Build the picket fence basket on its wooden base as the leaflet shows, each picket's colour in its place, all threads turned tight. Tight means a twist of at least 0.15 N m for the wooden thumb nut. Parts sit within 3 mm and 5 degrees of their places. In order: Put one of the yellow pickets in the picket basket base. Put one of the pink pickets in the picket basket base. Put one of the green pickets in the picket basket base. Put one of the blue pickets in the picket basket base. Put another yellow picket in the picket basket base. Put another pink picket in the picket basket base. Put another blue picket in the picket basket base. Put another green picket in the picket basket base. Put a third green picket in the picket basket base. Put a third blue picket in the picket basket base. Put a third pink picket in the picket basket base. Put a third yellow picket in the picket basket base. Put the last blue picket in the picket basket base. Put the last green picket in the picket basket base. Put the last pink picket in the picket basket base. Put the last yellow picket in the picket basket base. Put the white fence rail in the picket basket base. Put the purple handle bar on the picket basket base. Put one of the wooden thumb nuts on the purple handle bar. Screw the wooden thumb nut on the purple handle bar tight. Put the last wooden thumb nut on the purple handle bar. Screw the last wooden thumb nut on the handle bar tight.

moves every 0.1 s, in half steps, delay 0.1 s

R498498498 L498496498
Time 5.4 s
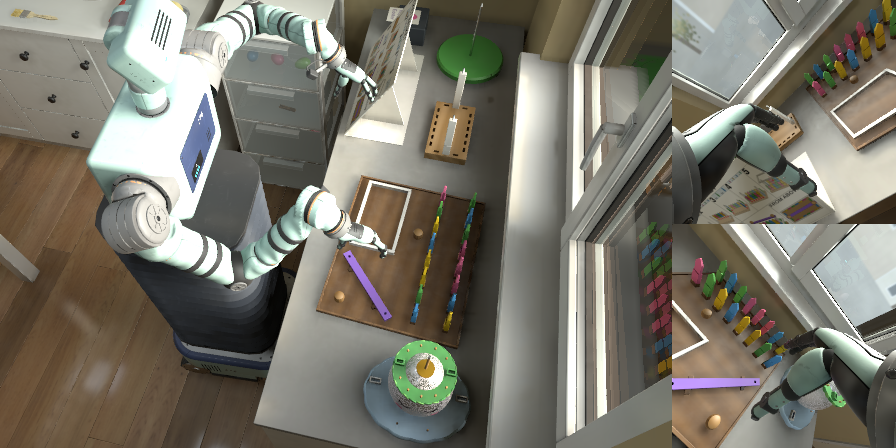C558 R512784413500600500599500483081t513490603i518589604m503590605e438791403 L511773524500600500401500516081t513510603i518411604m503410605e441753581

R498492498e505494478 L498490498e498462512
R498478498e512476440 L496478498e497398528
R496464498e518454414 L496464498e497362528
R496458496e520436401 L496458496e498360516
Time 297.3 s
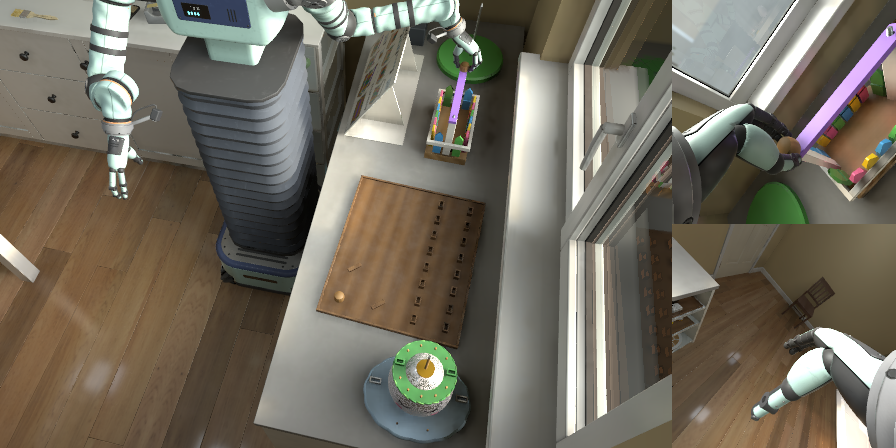C558 R380756446500600500478500402081t513490603i518589604m503590605e349755517 L594796573499600501413499549024t513478604i517442605m503442606e503757581

L499496503498604501500m500505498e583450519
L499494503498604501500i500506499
L501494502498602501500
L501494502500588500500i500505499
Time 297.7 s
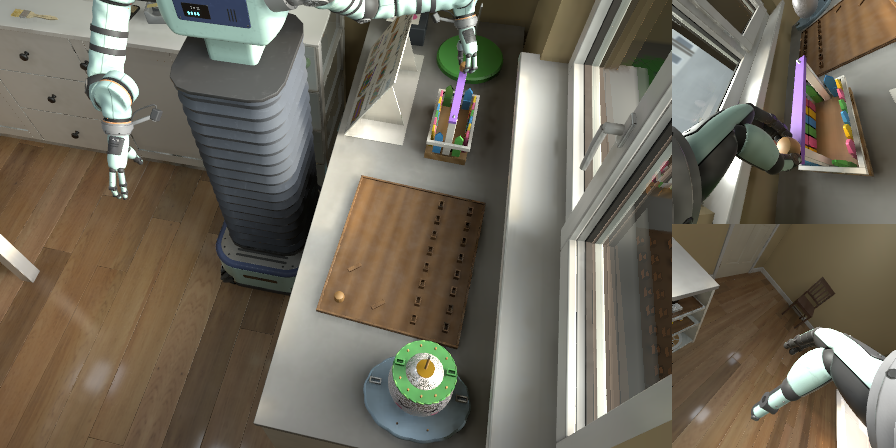C558 R380756446500600500478500402081t513490603i518589604m503590605e349755517 L593796574500600500475500597023t512478604i518443605m503442605e519747585

L500494500501568502500t500492498i500504499m501504499
L500494500501538502500t500493498
Lt500494499
Lt499494499i499503499
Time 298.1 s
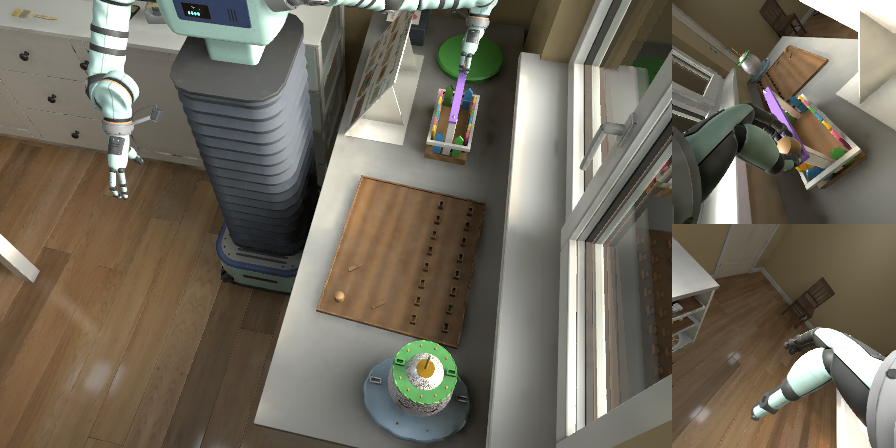C558 R380756446500600500478500402081t513490603i518589604m503590605e349755517 L594796574500600499525501597023t513478604i518443605m503442605e534738582

Lt499493499
hold
Lt499494499
L499494498m500503499
L498494496t499495499
Li500503500
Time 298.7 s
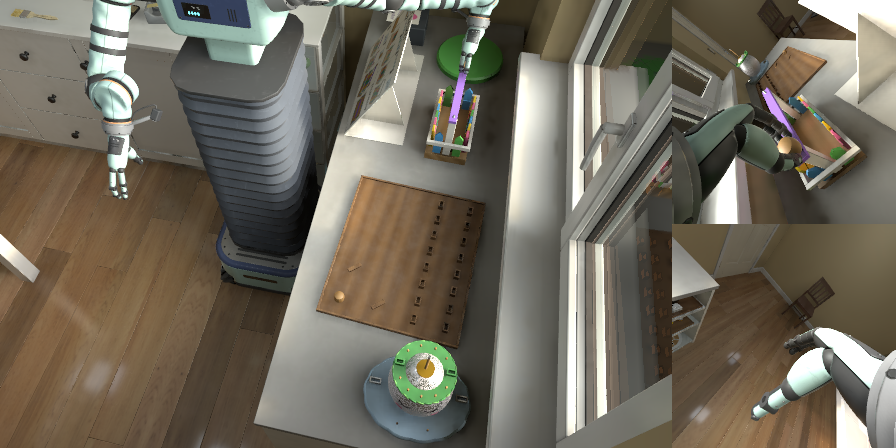C558 R380756446500600500478500402081t513490603i518589604m503590605e349755517 L594796574500600500525500597024t513479605i518443605m503442605e534738582

Lt499495499i500502500
Lt499496499
Lt498497499i500501499m500502499
Lt499498500i500501500m500501500
L499496498500496500500t500499500i500500501m500499500
L499496498500480500500t500501500i500499500e482514504
L497496499500456500500i500498500m500498500
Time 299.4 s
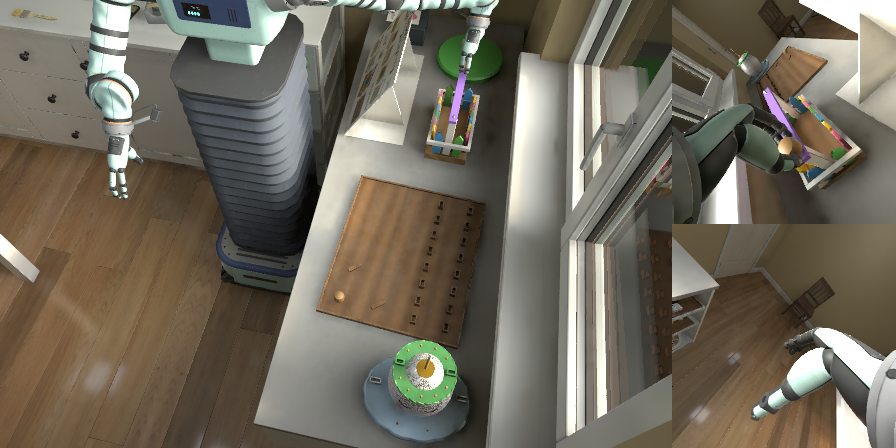C558 R380756446500600500478500402081t513490603i518589604m503590605e349755517 L594796574500600500525500597025t513480605i518443605m503443605e534738582

L497496499500434500500t500502500i500497500m500497500
L496496500500422500500t500502500i500497500m500496500e427542514
L495498498499416498500t500504500i500496500m500496500
L496498497499414498500
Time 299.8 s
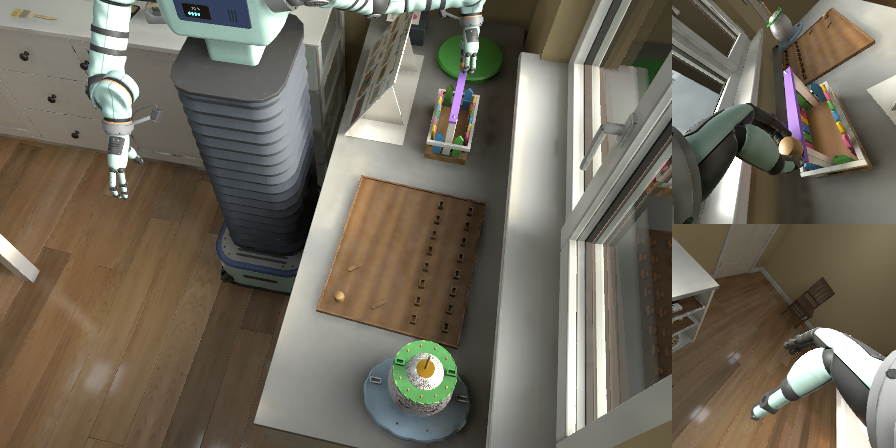C558 R380756446500600500478500402081t513490603i518589604m503590605e349755517 L594795574499600500479499598030t513482605i518440606m503439605e521746585

L499498498500414500500e429540488
L498498496500414500500i500499500
L498498496501418497500e446536473
L499498498501428497500
